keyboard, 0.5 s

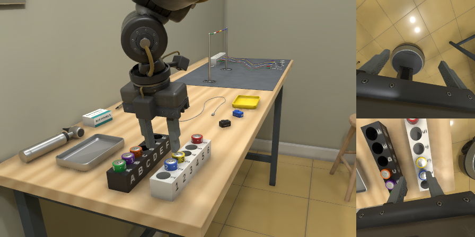R -41 255 551, 8 98 16, 90 0 -43, 44. L 107 124 -128, 0 100 0, -36 0 93, 110. Camera 342, -2 35 94, 100 4 0

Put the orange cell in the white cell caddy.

R> a54 f7 w45 q2
